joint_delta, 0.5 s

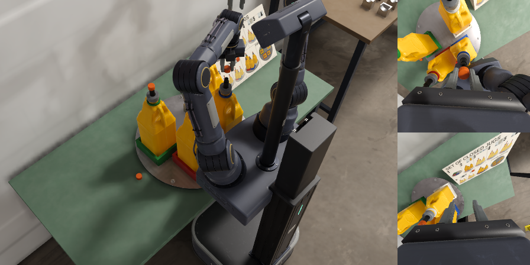R joints 7 19 2 67 -21 92 17, 484 -354 491, 0 0 -100, -38 -93 0, 43. L joints -46 25 19 91 -17 84 32, 276 -82 476, 0 0 -100, -60 -80 0, 26. Torso joints 572. Base. Camera -451 778 1620, 42 -41 -81, -70 -71 0

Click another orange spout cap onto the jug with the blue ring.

L508509494558492435508474
